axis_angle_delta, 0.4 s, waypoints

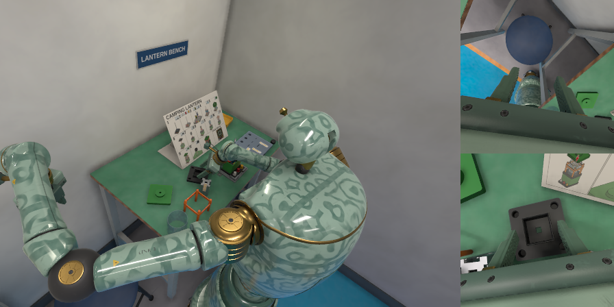R 506 -34 46, 40 39 -83, 70 -71 0, 64. L 457 547 254, 0 0 -100, 67 -74 0, 58. Base. Camera -75 497 923, 47 -57 -67, -63 -75 20

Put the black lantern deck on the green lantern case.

right position: 0.0 0.0 -1.4; rotation: 0.67 -0.74 0.00 0.5
left position: 0.0 0.0 0.0
base: 0.0 0.0 0.0
